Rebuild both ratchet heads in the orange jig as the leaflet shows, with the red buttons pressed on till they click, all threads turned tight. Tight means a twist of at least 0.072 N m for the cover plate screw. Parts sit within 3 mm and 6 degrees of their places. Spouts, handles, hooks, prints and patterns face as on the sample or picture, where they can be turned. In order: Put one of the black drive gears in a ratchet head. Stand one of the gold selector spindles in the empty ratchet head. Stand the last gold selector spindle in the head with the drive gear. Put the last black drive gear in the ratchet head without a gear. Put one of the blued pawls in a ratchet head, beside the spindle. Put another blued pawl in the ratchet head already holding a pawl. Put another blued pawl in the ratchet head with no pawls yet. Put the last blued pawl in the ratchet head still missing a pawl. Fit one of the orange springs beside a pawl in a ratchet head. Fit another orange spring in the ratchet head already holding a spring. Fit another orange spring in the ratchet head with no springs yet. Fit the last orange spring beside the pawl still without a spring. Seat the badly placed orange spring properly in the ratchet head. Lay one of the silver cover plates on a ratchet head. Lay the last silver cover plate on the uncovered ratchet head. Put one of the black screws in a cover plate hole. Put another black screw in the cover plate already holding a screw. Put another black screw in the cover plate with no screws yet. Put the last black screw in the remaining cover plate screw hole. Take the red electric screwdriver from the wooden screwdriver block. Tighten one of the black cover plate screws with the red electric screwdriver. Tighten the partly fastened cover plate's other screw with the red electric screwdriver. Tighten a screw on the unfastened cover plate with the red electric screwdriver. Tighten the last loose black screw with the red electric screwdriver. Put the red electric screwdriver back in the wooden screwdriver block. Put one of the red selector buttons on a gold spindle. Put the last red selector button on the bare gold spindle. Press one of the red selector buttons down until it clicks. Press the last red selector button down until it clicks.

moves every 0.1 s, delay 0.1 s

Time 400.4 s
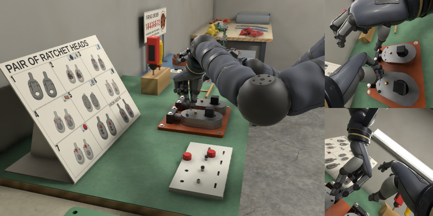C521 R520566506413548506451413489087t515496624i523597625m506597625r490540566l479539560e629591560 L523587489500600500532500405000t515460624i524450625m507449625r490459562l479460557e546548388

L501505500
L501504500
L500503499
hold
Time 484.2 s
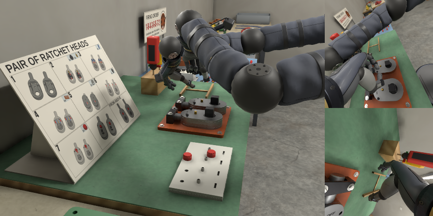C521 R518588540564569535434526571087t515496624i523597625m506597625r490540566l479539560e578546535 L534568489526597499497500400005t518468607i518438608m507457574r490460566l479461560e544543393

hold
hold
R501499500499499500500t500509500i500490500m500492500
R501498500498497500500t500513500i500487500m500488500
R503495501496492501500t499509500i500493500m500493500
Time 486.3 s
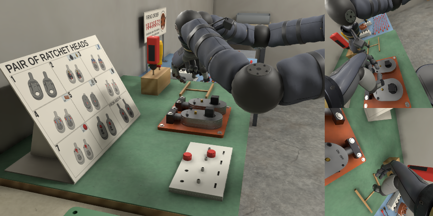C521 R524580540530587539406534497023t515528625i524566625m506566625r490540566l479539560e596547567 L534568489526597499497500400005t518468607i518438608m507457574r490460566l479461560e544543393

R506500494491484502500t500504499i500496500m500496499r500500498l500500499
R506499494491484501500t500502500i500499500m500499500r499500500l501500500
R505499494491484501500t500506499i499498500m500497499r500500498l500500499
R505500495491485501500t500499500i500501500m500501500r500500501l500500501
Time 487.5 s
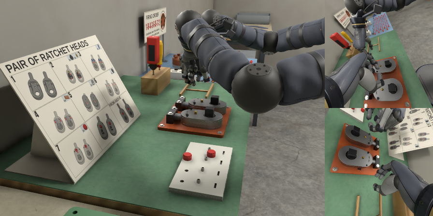C521 R530580532504599514434513426020t515529624i524564625m506564625r490540566l478539560e609555577 L534568489526597499497500400005t518468607i518438608m507457574r490460566l479461560e544543393

R505500495491485502500
R504500496492485501500e502502501
R503500496493487501500
R502500497495492500500
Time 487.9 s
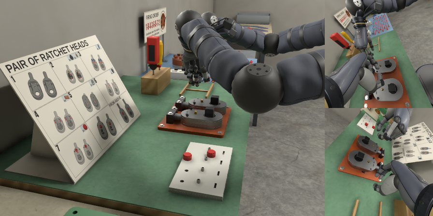C521 R532581529500600501453501412020t515529624i524564625m506564625r490540566l478539560e610556577 L534568489526597499497500400005t518468607i518438608m507457574r490460566l479461560e544544393

R501500498497496500500
hold
hold
hold
Rt500499501i500502501
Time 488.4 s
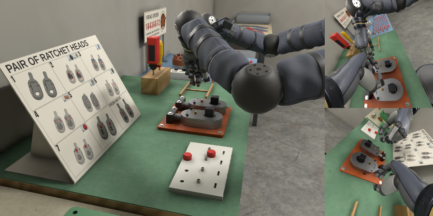C521 R532580529500600500455500411020t515529624i524564625m506564625r490540566l478539560e610557577 L534568489526597499497500400005t518468607i518438608m507457574r490460566l479461560e544543393

Rt499490502i499512502m500493496
Rt499477502i497523502m499482477
Rt500469500i495529500m500480461
Rt501469497i496529497m500488458
Ri495518496m501499475
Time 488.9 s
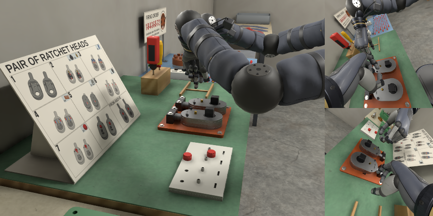C521 R532581529500600500454500411049t514503626i520591627m505544594r490540566l478539560e610557577 L534568489526597499497500400005t518468607i518438608m507457574r490460566l479461560e544543393

Ri496510497m501500488
Rt500496499
Rm500499498
hold
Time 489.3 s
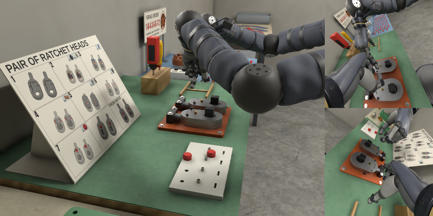C521 R532581529500600500454500411071t515488623i516605624m506543575r490540566l478539560e610557577 L534568489526597499497500400005t518468607i518438608m507457574r490460566l479461560e544543393

hold
R501500500500501500500t500508502i500492502
R501500500499503499500t500511502i500488502
R501500500498508499500t500513501i500488501
R502500499497513499500t500511500i500488500
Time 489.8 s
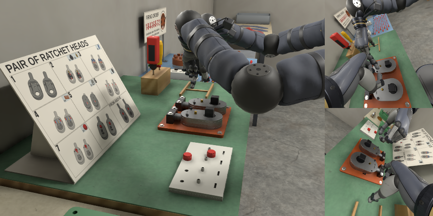C521 R532581529500600499451499413058t515496625i516596626m506543575r490540566l478539560e611557577 L534568489526597499497500400005t518468607i518438608m507457574r490460566l479461560e544543393

R503500499496516498500t500509499i500489499
R503500499495518498500t500510500i500488500
R502500499495518498500t500511500i500488500
R502500499495518498500t500511500i500487500
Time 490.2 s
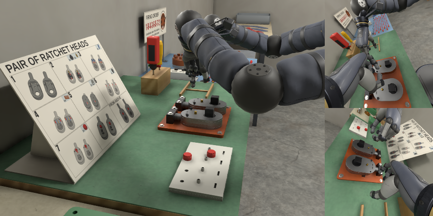C521 R533581528502600491429495430036t515511625i516580625m506543575r490540566l478539560e616559580 L534568489526597499497500400005t518468607i518438608m507457574r490460566l479461560e544543393

R503500499496519498500t500510500i500488500
R503500499496519498500t500509500i500495500
R503500499495518498500t500509500i500496500
R503500499495518498500t500500499i500497499m500500499
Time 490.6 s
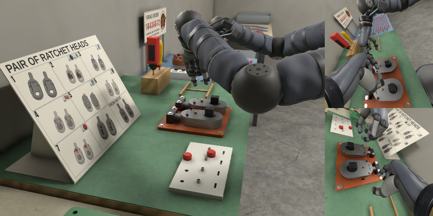C521 R534581527502599484412494452019t515523625i516570625m506543575r490540566l478539560e621561582 L534568489526597499497500400005t518468607i518438608m507457574r490460566l479461560e544543393

R502500499496517498500t500503499i500492499m500500497r500500498l501500498
R502500499496515498500t500501500i499500500m500501500r499500500l501500500
R502500499497511499500t500506500i500498500m500500499r500500499l500500499
R502501498498509499500t500501500i500501500m500500502r500500501l500500501
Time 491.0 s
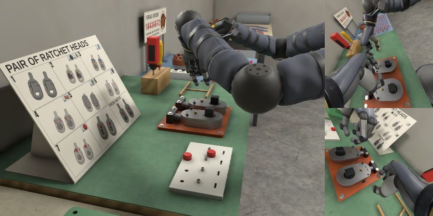C521 R535581527500598479404494471015t515524624i515566625m506544573r490540565l479539559e623562582 L534568489526597499497500400005t518468607i518438608m507457574r490460566l479461560e544543393

R502503497498511499500t500501500i500498500m500500501
R503504495497513499500t500504499i500495499m500500499r500500498l500500498
R504505494496516498500t500501500i499500500m500501500r500501500l501500500
R504505494495518498500t500505499i500497499m500500498r500500498l500500499
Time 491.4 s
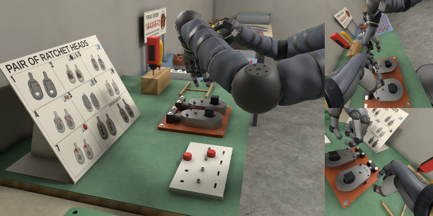C521 R536582525497597475401494489010t515528624i516563625m506543573r490540565l478539559e625564582 L534568489526597499497500400005t518468607i518438608m507457574r490460566l479461560e544543393

R504506494495518498500t500499501i500503501m500500501r500500502l500500501
R504506494496518498500i500502501r500500501l500500501
R504505494496517498500m500500502
R503504494496515498500
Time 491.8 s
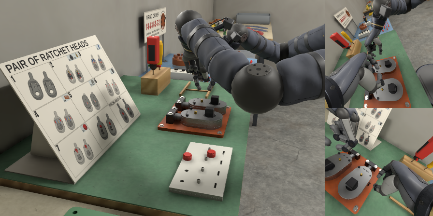C521 R537584522492595470401497516012t515528624i516566625m506543574r490540566l478539559e625568579 L534568489526597499497500400005t518468607i518438608m507457574r490460566l479461560e544543393

R502503496497510499500
R501503498499505499500
R501504499
R500506499e501499501
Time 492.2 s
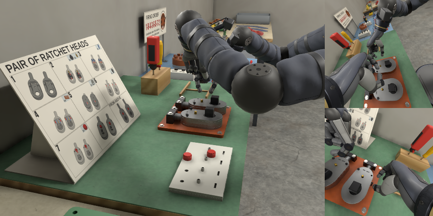C521 R538586521490594467404500529012t515527625i515566626m506543574r490540566l479539560e625570578 L534568489526597499497500400005t518468607i518438608m507457574r490460566l479461560e544543393

R500509498500500500500
R500511498
R500513497
R499513498
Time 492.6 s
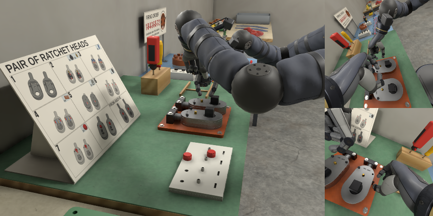C521 R538591520490594467404500529012t515527625i515566626m506543574r490540566l479539560e626571578 L534568489526597499497500400005t518468607i518438608m507457574r490460566l479461560e544543393

R499510498
R500507498
R500504499
hold
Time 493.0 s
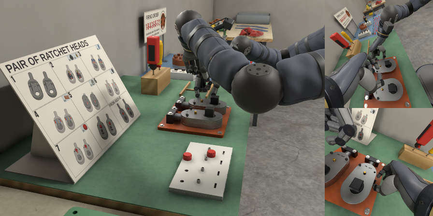C521 R538594519490594467404500529012t515527625i515566626m506543574r490540566l479539560e626573577 L534568489526597499497500400005t518468607i518438608m507457574r490460566l479461560e544543393

hold
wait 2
R500501500
R500502499
R500503499
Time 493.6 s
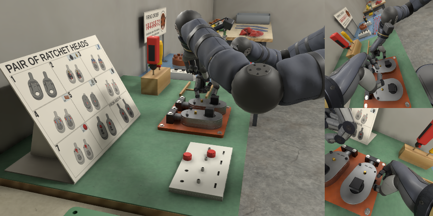C521 R538595519490594467404500529012t515527625i515566626m506543574r490540566l479539560e626573577 L534568489526597499497500400005t518468607i518438608m507457574r490460566l479461560e544543393

R499503499
hold
R500502499
R500503500
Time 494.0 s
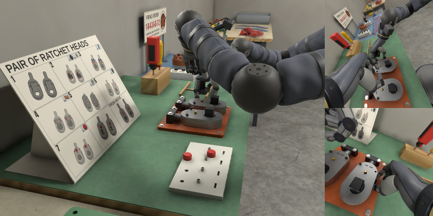C521 R537596519490594467404500529012t515527625i515566626m506543574r490540566l479539560e626574576 L534568489526597499497500400005t518468607i518438608m507457574r490460566l479461560e544543393

R500503500
R500503500
hold
hold
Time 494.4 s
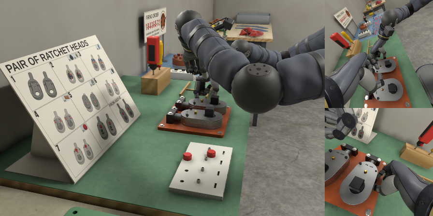C521 R537596519490594467404500529012t515528625i515566626m506543574r490540566l479539560e627574576 L534568489526597499497500400005t518468607i518438608m507457574r490460566l479461560e544543393

Rt500506500i500494500
hold
Rt500506500i500494500
R500501500t500506500i501494500 L500500500
Rt500506500i501494500
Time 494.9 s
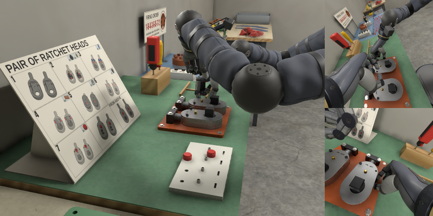C521 R537596519490594467404500529004t515532625i516559626m506543574r490540566l479539560e627574576 L534568489526597499497500400005t518468607i518438608m507457574r490460566l479461560e544543393

Rt500507500i501494500
Rt499508499i500495500
Rt500508499i500500499
Rt500505498i501494498m500500499l500500499
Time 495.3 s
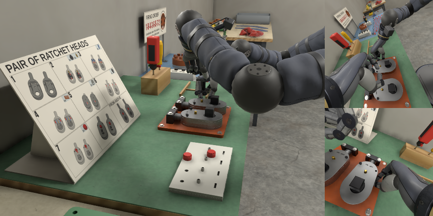C521 R537596519490594467404500529000t515538625i516555626m506543574r490540566l479539560e627574576 L534568489526597499497500400005t518468607i518438608m507457574r490460566l479461560e544543393

Rt500506497i501493497m500500497r500500497l501500497
Ri501492498
Rt500507498i501492498m500500497r500500497
Ri501493498m500500497r500500497l500500498
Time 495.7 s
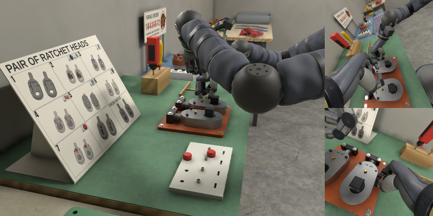C521 R537596519490594467404500529000t515538624i516554626m506544571r490540563l479539557e627574576 L534568489526597499497500400005t518468607i518438608m507457574r490460566l479461560e544543393

Rm500500497l500500498
hold
Rm500500497r500501498l500501498
hold
R501501501
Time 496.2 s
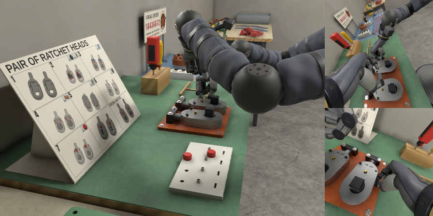C521 R537596519490594467404500529000t515538625i516554626m506544567r490541560l479540554e627574576 L534568489526597499497500400005t518468607i518438608m507457574r490460566l479461560e544543393

R501500503
R501500505
R501500504t501506498r500501499l500501500
R501500503t501502499
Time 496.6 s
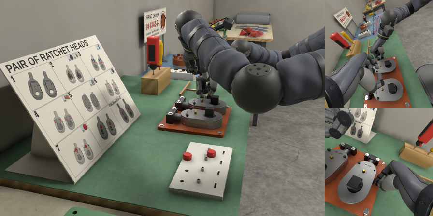C521 R538597521490594467404500529000t514542624i517550625m506544566r490541559l478540554e628574577 L534568489526597499497500400005t518468607i518438608m507457574r490460566l479461560e544543393

R501499502i500498499m500500501r499500500
Ri500497499r500500501l501500501
Rt502504499i501496499
Rt502505499m500501500l501500500
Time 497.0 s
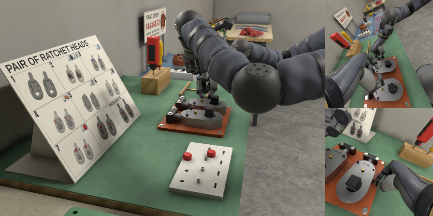C521 R538596521490594467404500529000t514541624i517552625m506544567r490542560l479541554e628573578 L534568489526597499497500400005t518468607i518438608m507457574r490460566l479461560e544543393

Ri501495498r500500499l500500499
R500499500m500500499
R500498500t501504499i500496499
R501495502m500499500r500500501l500500501
R501492503m500500501
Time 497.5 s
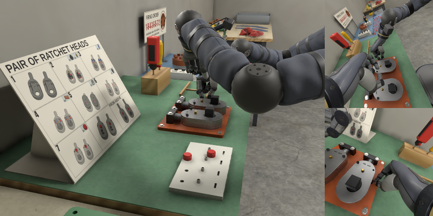C521 R538596521490594467404500529000t514541624i517552626m506544566r490542559l479541553e628573578 L534568489526597499497500400005t518468607i518438608m507457574r490460566l479461560e544543393

R501492503t502504499
R501494502
R501497502
R500498501501498501500i501496499l501499500
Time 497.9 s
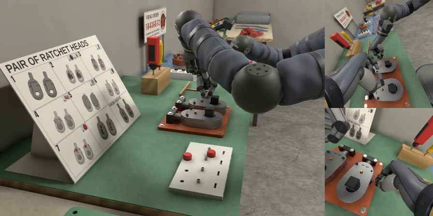C521 R538593522490594467404500529000t514540624i517551626m506544567r490542560l478541554e628572579 L534568489526597499497500400005t518468607i518438608m507457574r490460566l479461560e544543393

R500498500502495502500
R500497500503490503500
R500496500505486504500
R501495501506484505500
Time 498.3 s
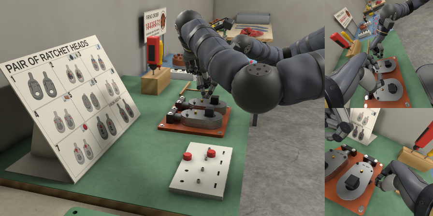C521 R538592523490595470402496518000t514540624i517551626m506544567r490542560l479540555e629570580 L534568489526597499497500400005t518468607i518438608m507457574r490460566l479461560e544543393

R501495501506483505500
R501495501505483505500t501504498i500497499
R500495501505483505500
R500495500506483506500i501497499
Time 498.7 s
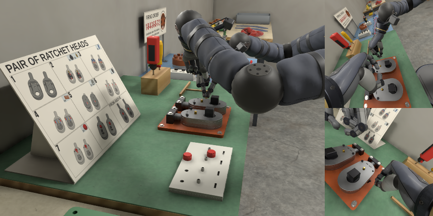C521 R539590523490597476401487489000t513540624i517551625m506544567r490542560l479540555e631566583 L534568489526597499497500400005t518468607i518438608m507457574r490460566l479461560e544543393

R500495500506483506500t502504499i501498499
R501495501506482505500
R501494501506482505500t501504499i500500499m500500501r500500501l500500501
R501495501506483505500t501504499i500501500m500500502
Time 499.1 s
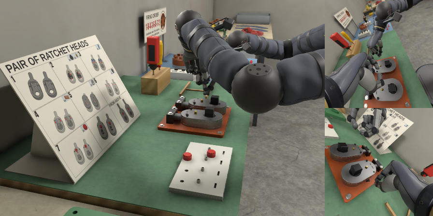C521 R539588524488598482408482466000t514539624i518549625m506544568r490542560l479540555e631563585 L534568489526597499497500400005t518468607i518438608m507457574r490460566l479461560e544543393

R501495501506484505500m500500503r500499502l500500502
R500495500505485505500
R500497500504488504500r500499502
R501498500502492502500i500502500l500500501
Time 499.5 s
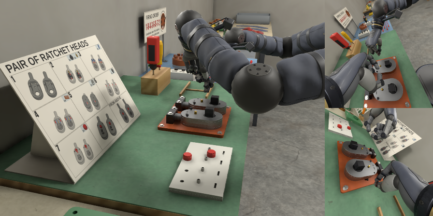C521 R539586524484598487420479444000t514538624i518549625m506544570r491541562l479540556e631561586 L534568489526597499497500400005t518468607i518438608m507457574r490460566l479461560e544543393

Rm500500501
Rt501503498
R500500500500500500500
Rt501504499i500501500
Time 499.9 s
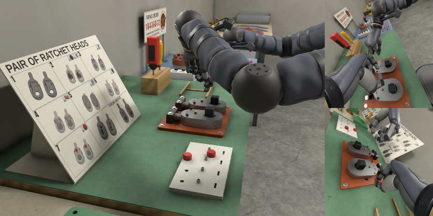C521 R539585524484598487423479440000t514538624i518549625m506544571r491540563l479540557e631560586 L534568489526597499497500400005t518468607i518438608m507457574r490460566l479461560e544543393

Rt501505499i500500499m500500499r499501499l500500499
R500500500t503507498i500506501m500499500
Rt523514494i498535503m499500516r500499506l501500500
Rt541527484i500566495m498522545r499503532l501498513
Rt544539470i507583476m497574550r495541556l494518542
